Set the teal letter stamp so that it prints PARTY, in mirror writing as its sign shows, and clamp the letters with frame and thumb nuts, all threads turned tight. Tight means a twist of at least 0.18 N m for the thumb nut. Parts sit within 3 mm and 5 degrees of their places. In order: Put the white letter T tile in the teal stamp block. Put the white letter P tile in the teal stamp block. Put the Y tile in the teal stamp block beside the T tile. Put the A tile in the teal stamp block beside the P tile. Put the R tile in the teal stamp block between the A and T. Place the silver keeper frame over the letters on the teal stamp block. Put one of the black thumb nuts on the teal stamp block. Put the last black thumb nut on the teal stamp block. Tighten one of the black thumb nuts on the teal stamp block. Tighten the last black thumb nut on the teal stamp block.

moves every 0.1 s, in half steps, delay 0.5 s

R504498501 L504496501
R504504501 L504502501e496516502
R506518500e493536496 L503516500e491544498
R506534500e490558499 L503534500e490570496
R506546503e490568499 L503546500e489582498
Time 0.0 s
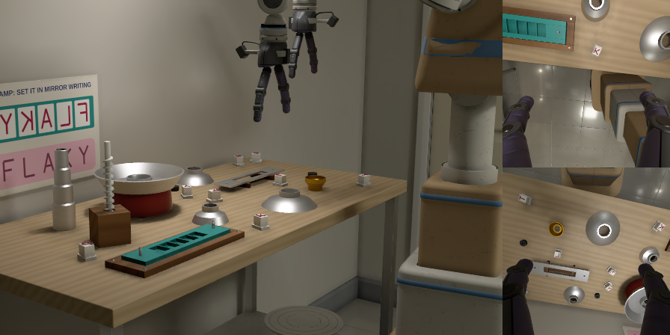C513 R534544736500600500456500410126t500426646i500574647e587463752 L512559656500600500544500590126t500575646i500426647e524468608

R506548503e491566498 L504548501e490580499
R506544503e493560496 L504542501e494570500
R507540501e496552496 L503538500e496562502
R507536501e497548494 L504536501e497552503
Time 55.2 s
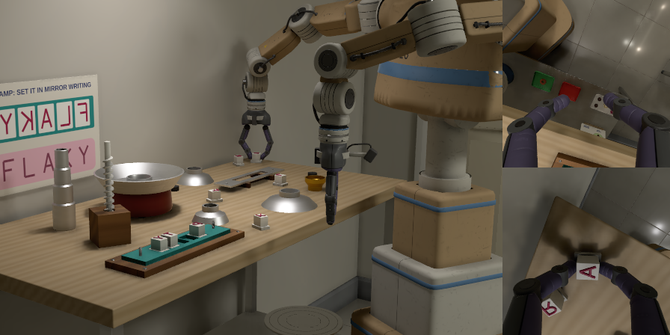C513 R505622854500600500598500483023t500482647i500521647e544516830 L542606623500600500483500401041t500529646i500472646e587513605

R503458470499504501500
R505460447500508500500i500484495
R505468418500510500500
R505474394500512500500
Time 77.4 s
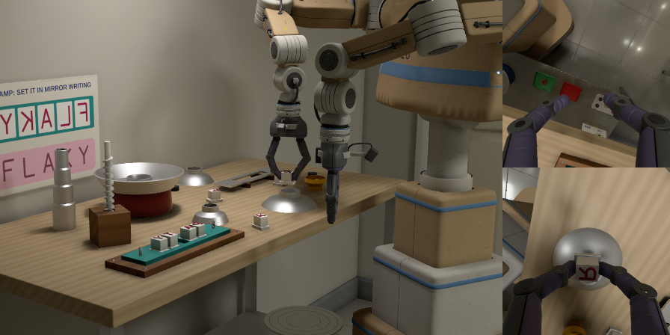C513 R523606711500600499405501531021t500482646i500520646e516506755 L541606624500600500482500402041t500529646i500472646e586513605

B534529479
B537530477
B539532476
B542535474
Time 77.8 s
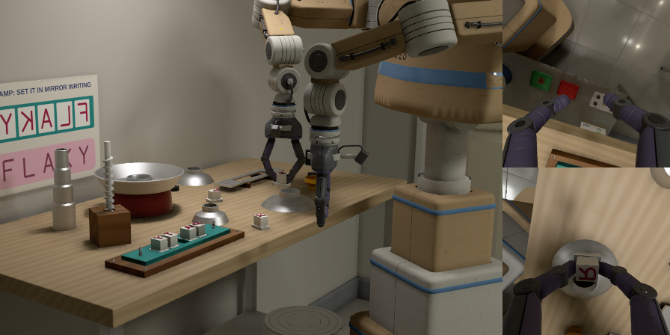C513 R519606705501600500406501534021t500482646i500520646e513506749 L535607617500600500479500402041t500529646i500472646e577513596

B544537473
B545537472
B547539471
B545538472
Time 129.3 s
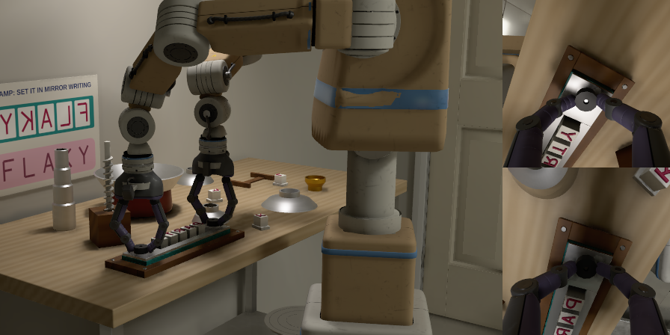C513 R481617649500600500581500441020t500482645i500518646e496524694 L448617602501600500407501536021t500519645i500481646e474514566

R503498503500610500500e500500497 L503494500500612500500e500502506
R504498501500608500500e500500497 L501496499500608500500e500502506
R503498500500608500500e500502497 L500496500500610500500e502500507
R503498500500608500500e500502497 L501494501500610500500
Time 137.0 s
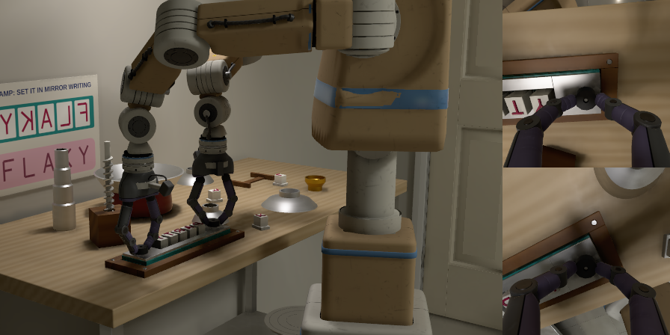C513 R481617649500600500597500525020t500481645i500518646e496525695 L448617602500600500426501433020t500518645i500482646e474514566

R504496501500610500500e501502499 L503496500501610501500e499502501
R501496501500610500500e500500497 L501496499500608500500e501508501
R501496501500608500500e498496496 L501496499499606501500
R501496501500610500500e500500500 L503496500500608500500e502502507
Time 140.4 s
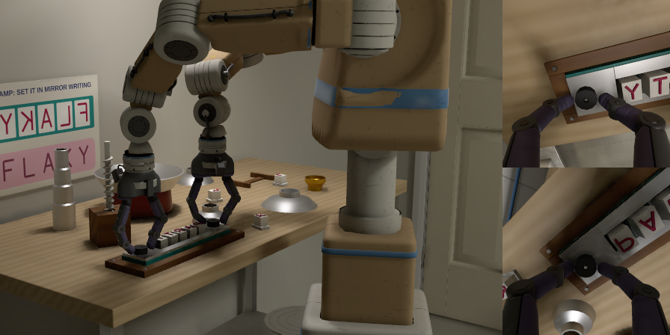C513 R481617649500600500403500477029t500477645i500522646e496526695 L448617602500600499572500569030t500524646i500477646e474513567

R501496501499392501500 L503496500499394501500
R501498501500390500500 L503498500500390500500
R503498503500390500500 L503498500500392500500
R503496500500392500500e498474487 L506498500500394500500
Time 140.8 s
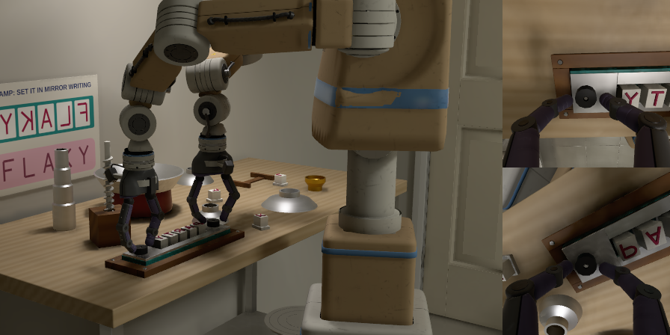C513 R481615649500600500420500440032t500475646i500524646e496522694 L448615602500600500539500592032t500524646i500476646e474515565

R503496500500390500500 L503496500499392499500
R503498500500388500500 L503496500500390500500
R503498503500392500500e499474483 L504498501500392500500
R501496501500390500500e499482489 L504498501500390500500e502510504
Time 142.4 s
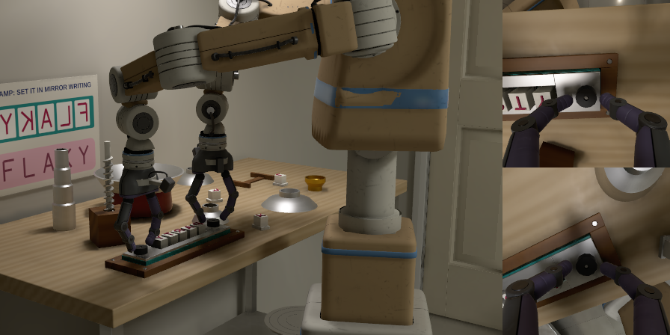C513 R481615649500600500579500562033t500475646i500524646e495509688 L448615602500600501460501409032t500525646i500476646e475525561

R503500500499392499500e499508504 L503500500500392500500e502496507
R503504500499392499500 L501502501500392500500
R503506503500390500500e499498489 L504506501500392500500
R501504501499398501500t500505500i500496501 L506504500500400500500t500496500i500505500
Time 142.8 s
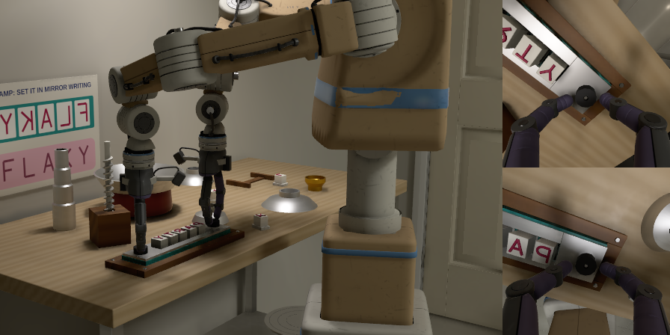C513 R480615649500600500510500599033t500475646i500524646e495510688 L448615602499600500536501407032t500525646i500476646e475525561

R501500501499434501500 L504500498500436500500
R501498501500474500500t500505500i500496500 L503498500500474500500t500496500
Rt500506500i500494500 Lt500496500i500505500
Rt500501500i500494500 Lt500497499i500505498
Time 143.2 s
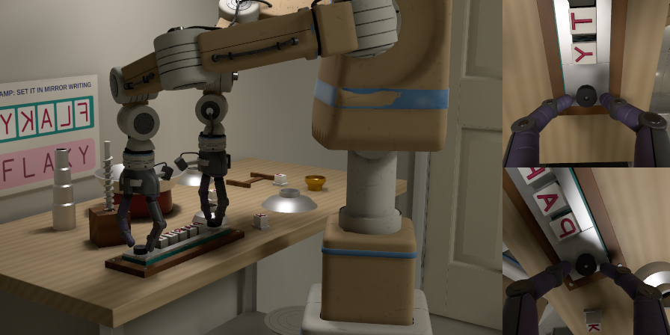C513 R481617649501600500430500571033t500475646i500524646e495510688 L448616602500600500595500468032t500525646i500476646e476527562

Rt500502499i500499499 Lt500490496i500517494
Rt500510496i500488495 Lt500482492i500527487
Rt500519492i500477489 Lt500480491i500530485
Rt500524490i500469485 Lt500480491i500530485
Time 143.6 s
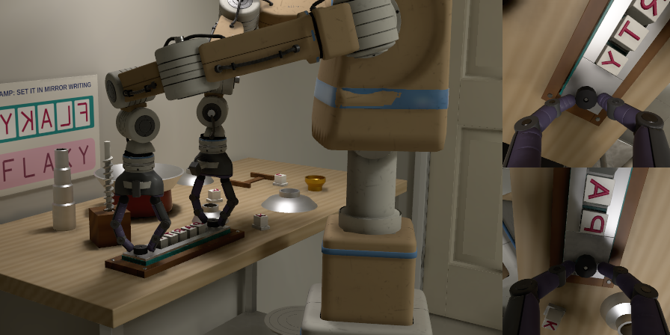C513 R481617649500600500412500547025t500479647i500521647e495509686 L448617602500600500600500497025t500521646i500479647e476529562

hold
Rt500521490
hold
hold
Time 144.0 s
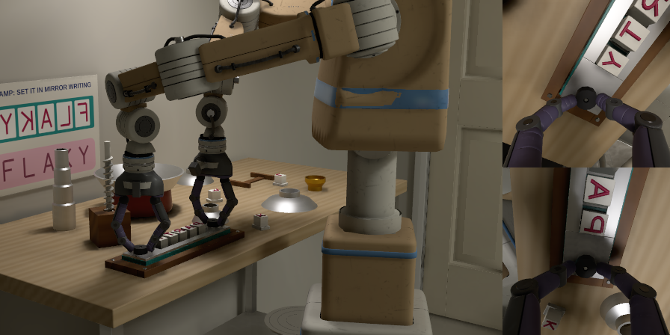C513 R481617649500600500412500547021t500481646i500519646e495509687 L448617602500600500600500497020t500519645i500482646e476529562

R504496501500544500500 L503496500500544500500e497486506
R504496501500588500500 L503496500500588500500
R501496501500606500500 L503496500500606500500
R501496501500610500500 L503496500500608500500
R501496501501612501500 L503496500500608500500
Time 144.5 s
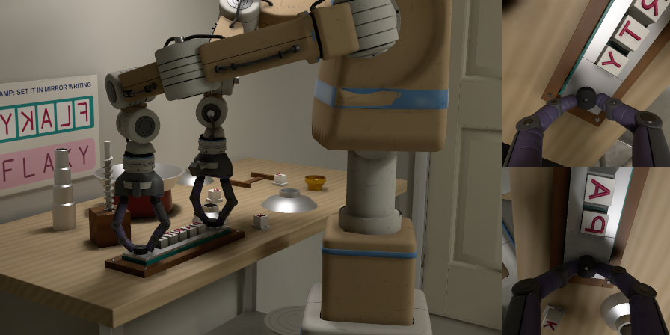C513 R481617649500600500412500547020t500482646i500519646e495509687 L448617602500600500600500497020t500519645i500482646e476529562

R503496500501610501500 L503496500500608500500e498476509
R503496500500610500500 L503496500500608500500
R501496501499610501500 L503496500500608500500
R503496503500608500500 L504496501500606500500
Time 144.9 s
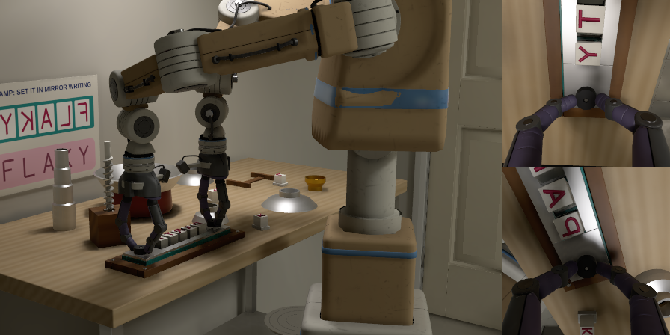C513 R481617649501600500472500596020t500482645i500519646e495514690 L448617602500600500569500427020t500519645i500482646e475525562

R504496501500610500500 L503496500500608500500
R503496500500608500500 L503496500500608500500
R503496500501610501500e504516504 L503496500500610500500e501476517
R501496501501610501500e501504499 L503496500500608500500
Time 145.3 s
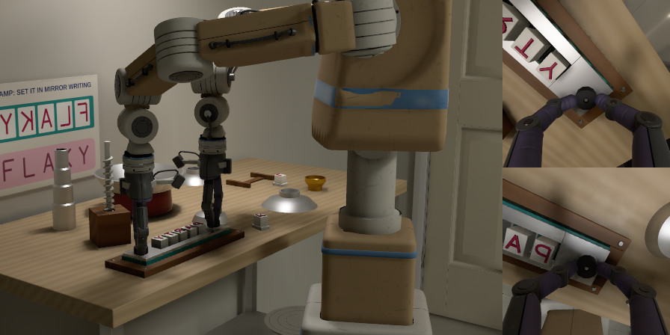C513 R481617649500600500540500592020t500482645i500519646e495520693 L448617602500600500507500400020t500519645i500482646e475520563

R503496500500610500500e500496497 L503496500500606500500e502492510
R503496500500608500500e500498500 L503496500501606501500
R503496500500608500500e499498499 L504496498500606500500e502506504
R503496500500610500500e500500497 L503496500500608500500
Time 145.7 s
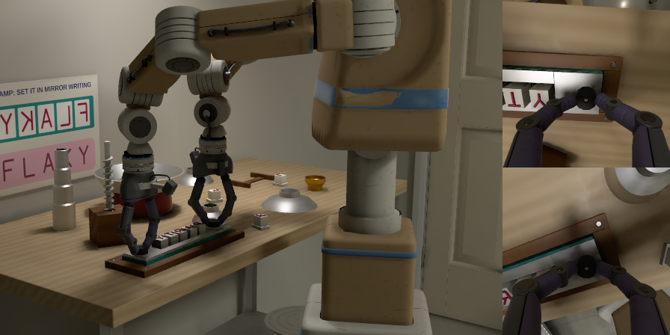C513 R481617649500600500594500535020t500482645i500519646e496525695 L448617602500600500434501425020t500519645i500482646e474516565

R501496501500608500500e500498497 L503496500500606500500e502504504
R503496500500610500500 L503496500500608500500e502506504
R503496500500608500500e501502501 L503496500500606500500e502506504
R501496501500610500500e500494497 L503496500500608500500e502502504
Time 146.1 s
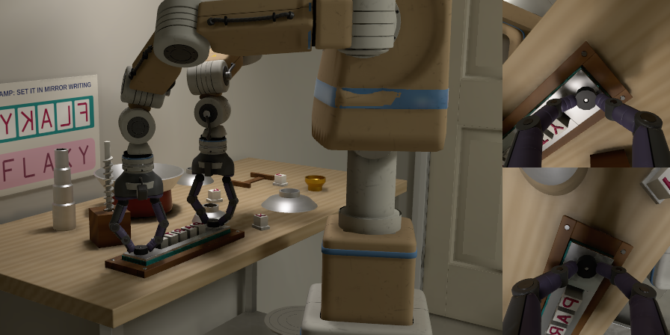C513 R481617649500600500586500449020t500482645i500519646e496524694 L448617602501600500400501502020t500519645i500482646e474514566

R501496501501610501500e501498499 L503496500501608501500
R503496500500612500500e500498497 L504496498500610500500e502500504
R503496500500612500500e500498500 L503496500500610500500e502508504
R501496501500610500500e499498499 L503496500500608500500e502508504
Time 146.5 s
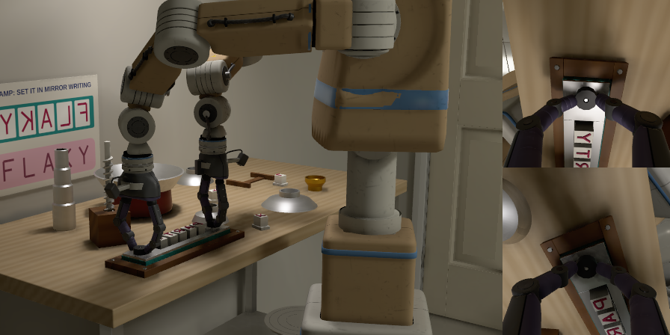C513 R481617649500600500534500406020t500482645i500519646e496525695 L448617602501600500424501564020t500519645i500482646e474515566

R503496500500612500500e499498499 L503496500501610501500e500504503
R503496503500610500500e500500500 L503496500501608501500
R503496503500602500500 L504496501500602500500e502492510
R503496503500566500500 L504496501500566500500
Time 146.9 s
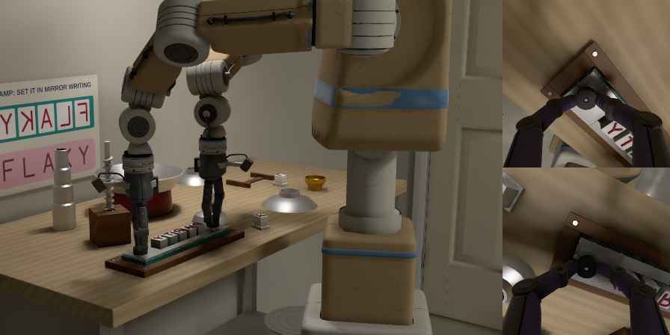C513 R481617649500600500448500415020t500482645i500519646e496524694 L448617602501600499501501600020t500519645i500482646e474514567

R503496503500526500500 L503496500500524500500
hold
hold
Rt500515494i500476489 L503496500t500485494i500523490
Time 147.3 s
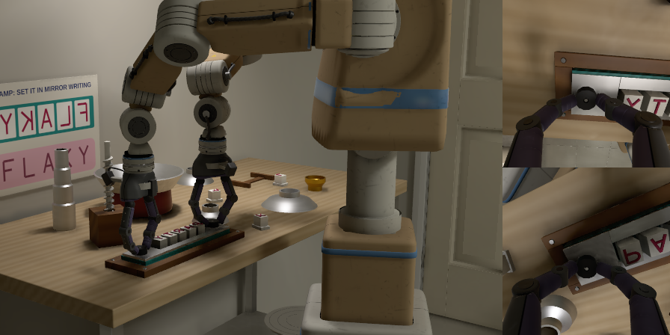C513 R481617649500600500406500466020t500482645i500519646e496525695 L448617602500600500563500578020t500519645i500482646e474513567

Rt500505498i500491497 Lt500495498i500508497
Rt500499500i500501500 Lt500501500i500499500
Rt500497500i500503500 Lt500503500i500497500
Rt500496500i500504500 Lt500503500i500497500
hold
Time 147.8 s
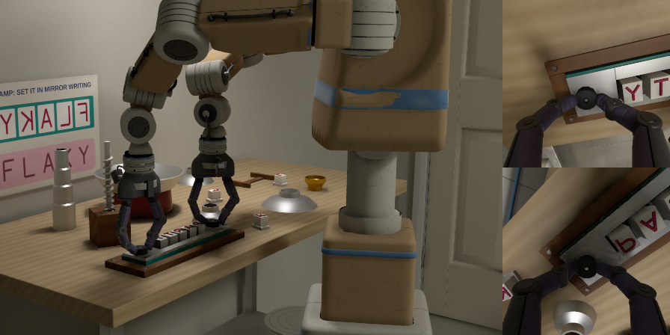C513 R481617649500600500403500477022t500481646i500519646e496526695 L448617602500600500571500571022t500520645i500481646e474513567

Li500498500
Rt500498500 Lt500501500i500498500
R503496500501492501500i500501500 L503496500500494500500t500501501
R503490500501456501500 L503490500500456500500t500502501i500498501
R503486500500416500500 L503484500500416500500
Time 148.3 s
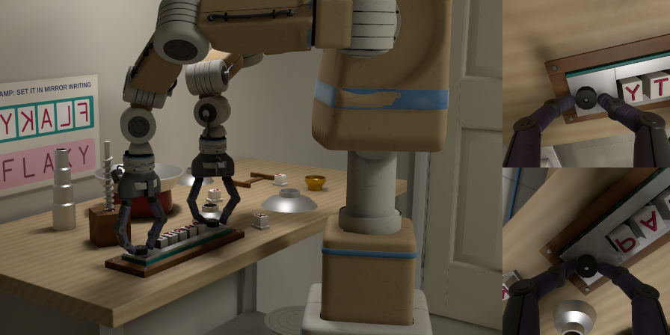C513 R481617650500600500403500477030t500477646i500523646e496526695 L448617602500600500571500571028t500523645i500478646e474513567

R501488499500396500500e495470493 L503488500500394500500
R503494500500392500500e495468490 L503494500500390500500
R501496501500390500500 L503496500500388500500
R501498501500390500500 L503496500500390500500
R501496501500390500500 L503498500500388500500
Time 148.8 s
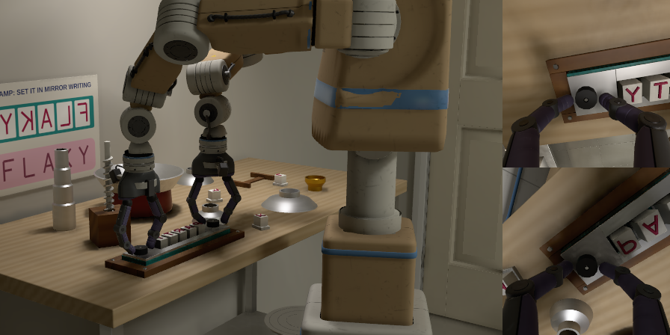C513 R481616649500600500414500449032t500475646i500524646e496523694 L448616602500600500546500589032t500525646i500476647e474514566

R504496501500392500500e498472487 L503498500499390499500
R503496500500392500500 L503496500499390499500
R501498501500390500500 L504496501499390501500
R501498501500392500500 L503498500499392501500
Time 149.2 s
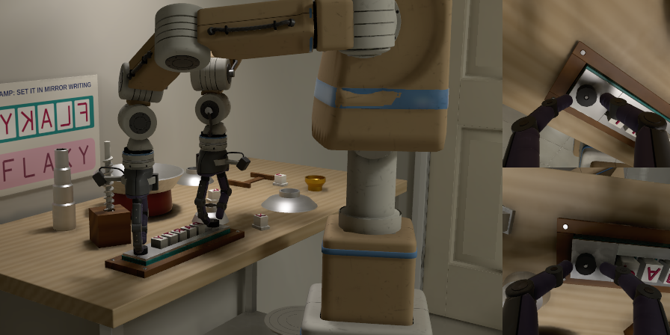C513 R481615649500600500467500406032t500475646i500524646e495518693 L448615602500600500478500598033t500525646i500475647e474518563

R503498500500390500500e501488490 L503498500500388500500e503514503
R503496500500392500500e501496496 L504498501500390500500e502504504
R503496500500392500500e500500500 L504496501500390500500e499502507
R503498503500392500500e500502500 L504496501500392500500e500500503
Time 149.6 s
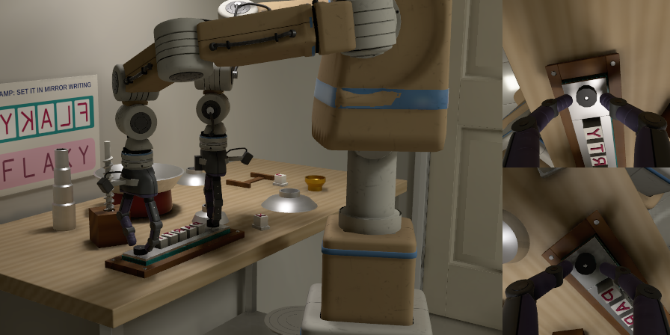C513 R481615649500600500543500410032t500475646i500524646e495512690 L448615602501600500415501552033t500525646i500475647e475523562

R503498503500390500500e500502500 L503496500500390500500
R501498501500390500500e500502500 L503496500500388500500e499500507
R503498500500390500500e501504501 L503498500500388500500
R503498500500390500500e500502500 L503496500500388500500e500500506
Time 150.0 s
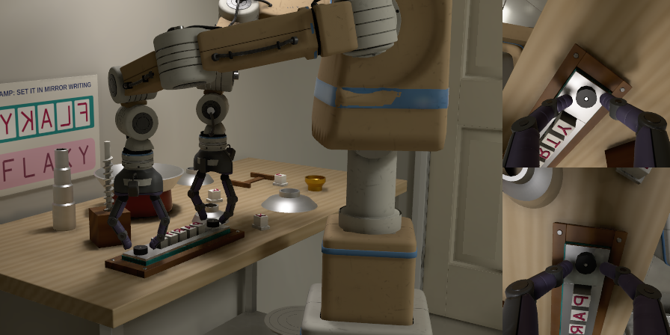C513 R481615649500600500595500468032t500475646i500524646e495510689 L448616602500600500403501475033t500525646i500475647e475525562

R503498500500392500500e500500500 L504498498500390500500e499500507
R501500501500390500500e500504500 L501496501500390500500e499496510
R503504503500392500500e500510503 L504498501500390500500e500500506
R501504501499392501500e500512506 L503500500500390500500
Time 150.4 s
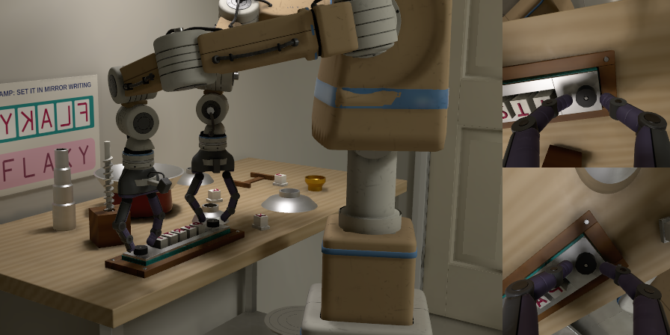C513 R481615649500600500584500554032t500475646i500524646e495510689 L448615602500600501460501408033t500525646i500475647e475525561

R503504500499396501500 L503504500500388500500e503508506
R501502501500432500500 L503504500500388500500
Rt500504500i500495500 L503502500500396500500t500495500i500506500e500504508
L503500500500432500500
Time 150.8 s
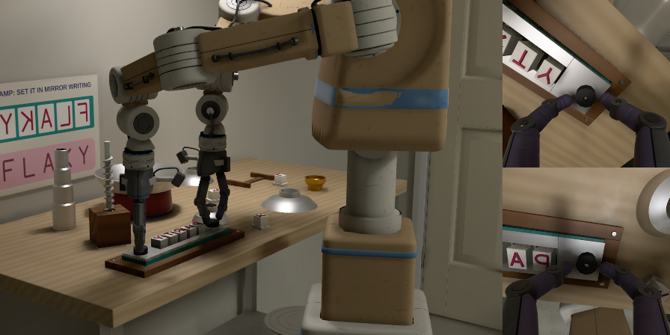C513 R481616649500600500531500595032t500475646i500524646e495511689 L448615602500600500528500404033t500525646i500475647e475525561

Rt500504500 L504498501t500495500i500506500
Rt500504500i500495500 Lt500499500i500503500
Rt500499500i500499500 L503498500500500500500t500492497i500513495
Rt500507498i500488496 Lt500484494i500525489
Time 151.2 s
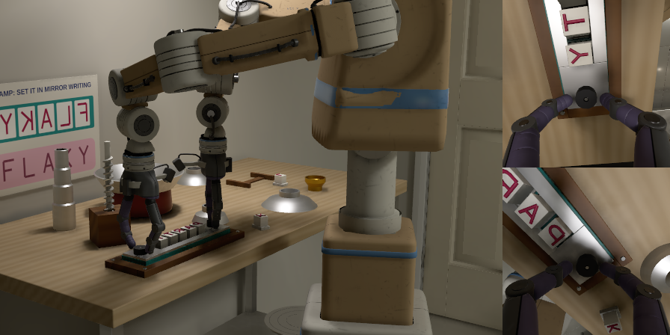C513 R481617649500600500473500596032t500475646i500524646e495511688 L448617602500600500588500453033t500525646i500475647e476527562

Rt500515494i500477490 Lt500478490i500532483
Rt500521491i500469485 L504496501i500531485
Li500531485
Rt500520491i500469485
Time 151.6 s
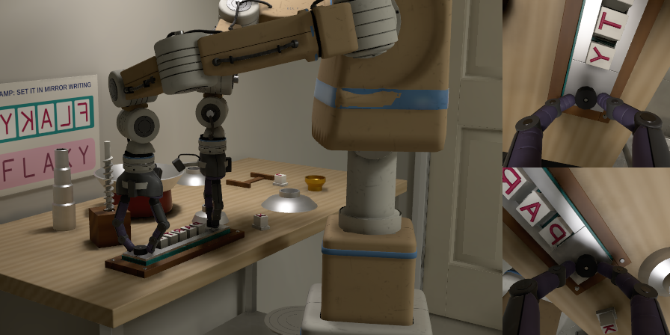C513 R481617649500600500473500596024t500480646i500520647e495511688 L448617602500600500596500472025t500521646i500479648e476527562

hold
R503496500
Ri500470485
R503496500500506500500t500522490i500468483 L504494501500506500500t500478490i500533483
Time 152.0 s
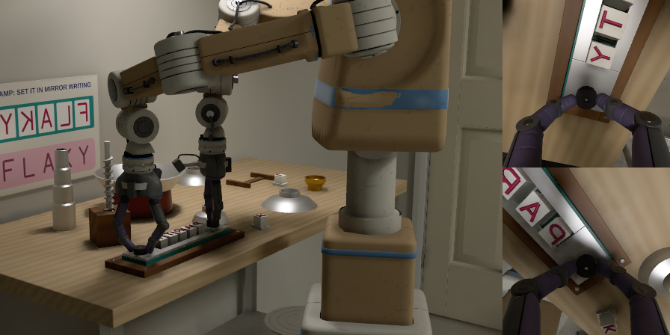C513 R481617650500600500473500596020t500481645i500518646e495511688 L448617602500600500596500472021t500519645i500481646e476527562

R503496500500544500500i500466482 L504496501500540500500t500477489i500535482
R503496500499586501500t500523490 L504496501500578500500
R501496501499608501500 L503494500500596500500t500477489
R501496501500614500500 L503496500500600500500
R501496501500614500500 L503496500500600500500e498476511
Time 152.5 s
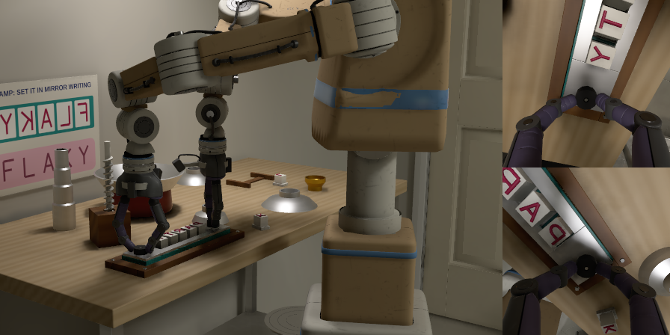C513 R481617649500600500475500597020t500482645i500518646e495511688 L448617602500600500596500471021t500519645i500481646e476527562

R501496501500614500500 L504494501501602501500t500479491i500531485
R501496501500612500500 L503494500500600500500t500477489i500534482
R503496500500612500500 L503496500500600500500
R503496500500612500500 L503496500500600500500
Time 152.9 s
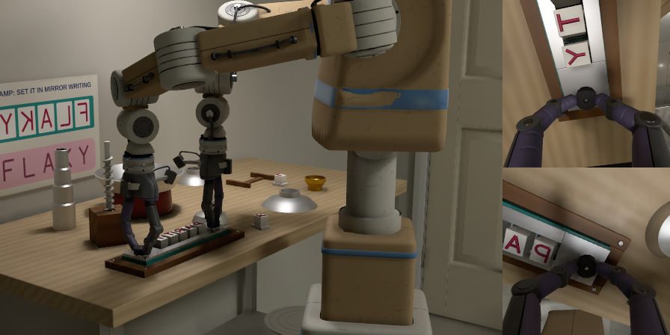C513 R481617649500600500543500591020t500482645i500518646e495516692 L448617602500600500561500420020t500519645i500482646e475524562

R503496500500614500500e501514499 L503494500500602500500t500479491i500531485
R503496500500614500500e500504497 L503494500499600501500t500477489i500534482
R503496500500608500500e500500497 L503496500501600501500
R504496501500588500500 L503496500500600500500t500479491i500531485
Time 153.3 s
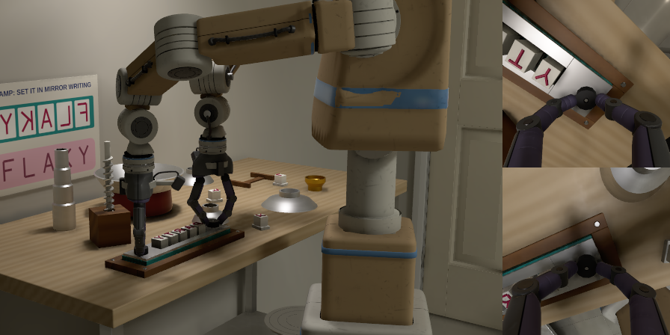C513 R481617649500600499598500521020t500482645i500518646e496522694 L448617602500600501483501402020t500519645i500482646e474519563

R501496501500562500500 L503494500500600500500t500478490i500533483e502500507
R501496501500550500500e498496496 L503496500500600500500t500477489i500535482
R501496501500548500500 L504496498500596500500e502502504
R504496501500548500500 L503494500499580501500t500479491i500531485e502508504
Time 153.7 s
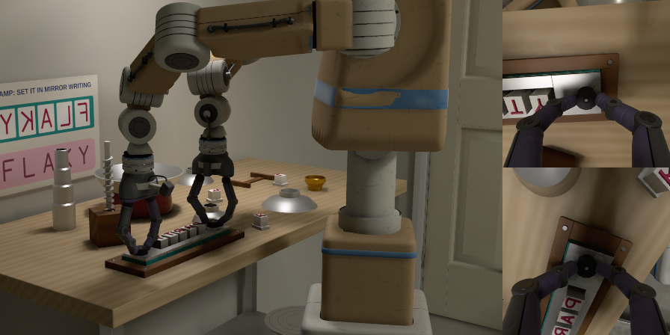C513 R481617649500600500584500445020t500482645i500518646e496524695 L448617602501600501421501438020t500519645i500482646e474515565

R504496501500548500500e501504501 L503496500500560500500t500485495i500523491
R501496501500548500500e498492496 L503496500500550500500t500490497i500516494
R501496501500548500500 L503494500500548500500t500488496i500518493
R501496501500548500500 L504496498500548500500t500485494i500522491e500506503
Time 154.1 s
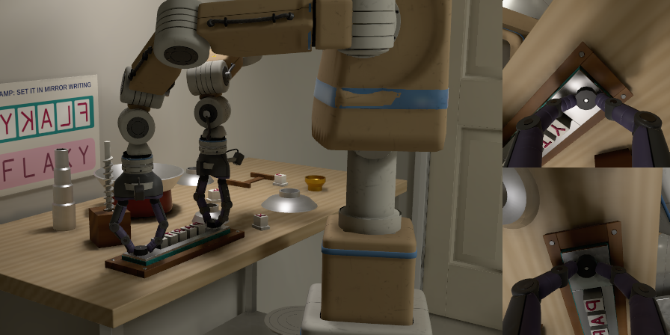C513 R481617649500600500558500418020t500482645i500518646e496524694 L448617602501600500400501503020t500519645i500482646e474514566

R501496501500550500500e500504497 L504496501500548500500t500483493i500525489
R501496501500548500500e498494496 L504496501500548500500t500480491i500528487e501506501
R501496501500546500500 L504496501501548501500t500478490i500530485
R503496500500534500500 L504496498500550500500t500476488i500533482
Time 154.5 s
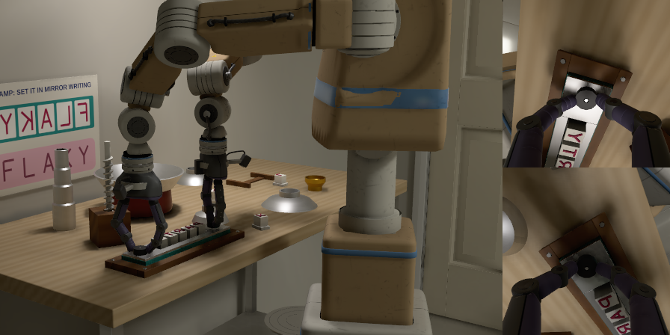C513 R481617649500600500531500405020t500482645i500518646e496524694 L448617602501600500406501535021t500519646i500482646e474514567

R503496500500518500500 L504496498500548500500
R501496501500508500500 L503496500500536500500e502504504
L503496500500524500500
L504496498500518500500
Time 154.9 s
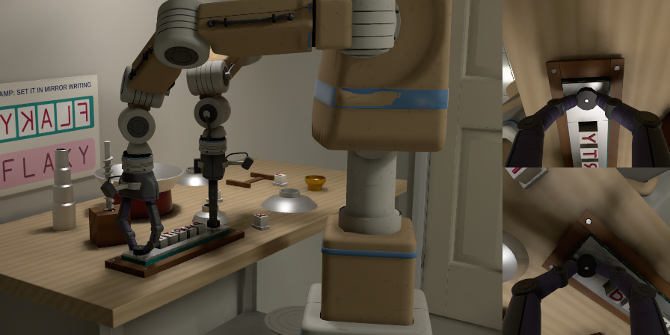C513 R481617649500600500497500400019t500482645i500518646e496524694 L448617602501600500424500565020t500519646i500483646e474515566

L504496498500516500500
L504496498500516500500
L504496498499516501500
L504496498499512501500
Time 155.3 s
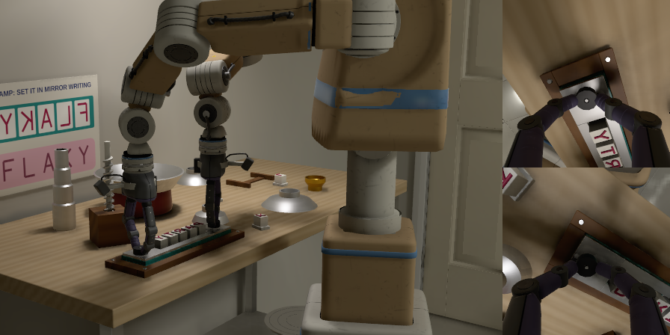C513 R481617649501600500489500401019t500482645i500518646e496525694 L448617602501600500445501583019t500519645i500483646e474514567

L503496500500508500500
L503496500500506500500e501508501
Le503510497
L504496498500504500500
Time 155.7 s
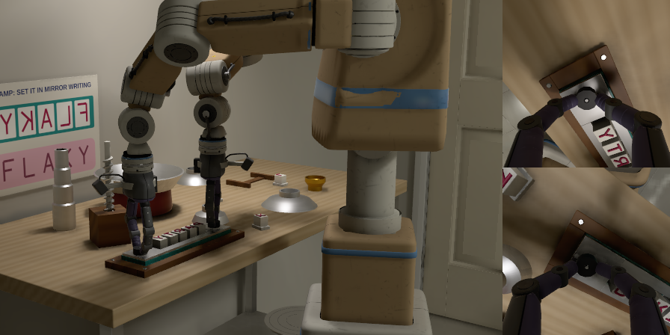C513 R481617649501600500489500401019t500482645i500518646e496525694 L448617602501600500453501588019t500519645i500483646e474514567

L504496498500506500500
hold
hold
R501496501501520501500
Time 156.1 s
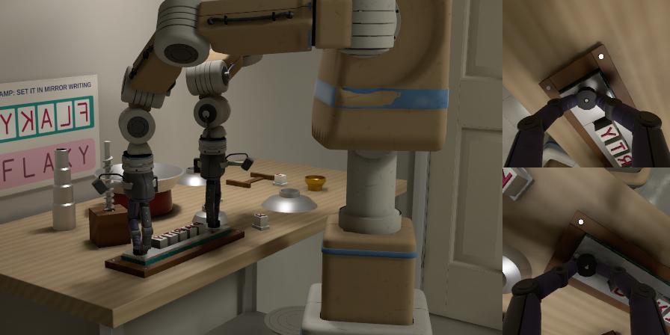C513 R481617649501600500489500401019t500482645i500518646e496525694 L448617602500600500456501590019t500519645i500483646e474514567

R501496501501538501500e500494497
R501496501500532500500
R503496503500516500500e497488497
R503496503500508500500
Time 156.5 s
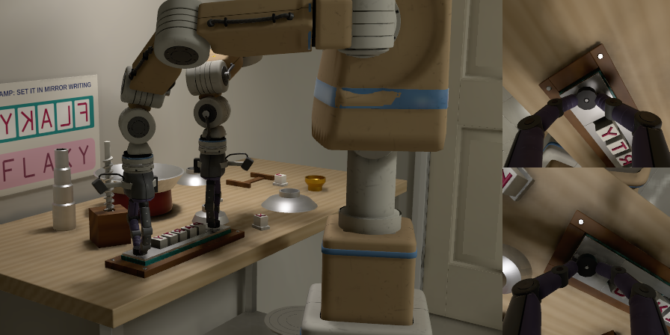C513 R481617649500600500489500401019t500482645i500518646e496525694 L448617602500600500457500590019t500519645i500483646e474514567

hold
hold
Rt500517493i500473488 Lt500482492i500526488
Rt500506498i500490497 Lt500494498i500509497
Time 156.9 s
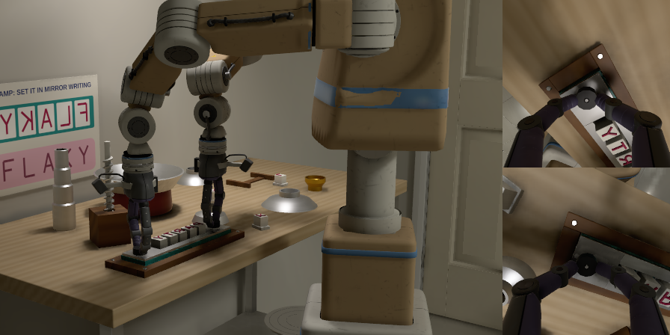C513 R481617649500600500471500404019t500482645i500518646e496524694 L448617602500600500457500591019t500519645i500483646e474514567

Rt500499500i500501500 Lt500501500i500499500
Rt500497500i500503500 Lt500503500i500497500
Rt500496500i500503500 Lt500503500i500496500
R503498500
hold
Rt500499500i500501500 Li500498500
R503494500t500494500i500506500 L503494500t500505500i500493500
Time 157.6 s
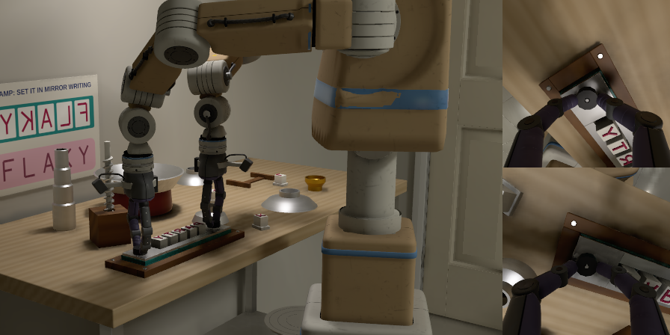C513 R481617650500600500470500405023t500481646i500520647e496523694 L448617602500600500458501591023t500521646i500482646e474514566

R503482500t500485500i500515500 L503480500t500515500i500484500
R503464503t500486500 L503464500
R506448508t500490500e495454514 L510448495
R511438515i500505500e494434516 L518438489i500495500
R520430532e499424534 L530428479
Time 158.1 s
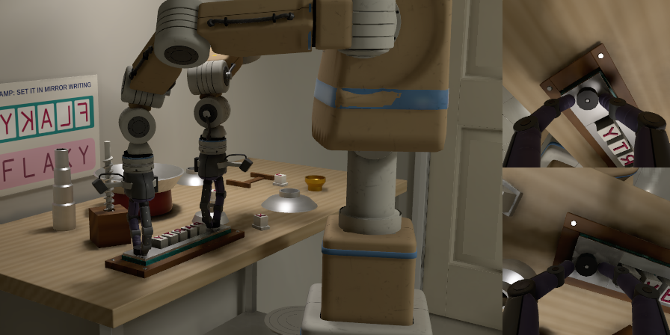C513 R481617649500600500469500405031t500476646i500524647e496523694 L448617602501600500458501591031t500525646i500477646e474514566

R526428545e504420547 L542428468500500500500
R528430550500502500500e509428549 L545432465
R526438545 L541438470
R520450534 L533448476
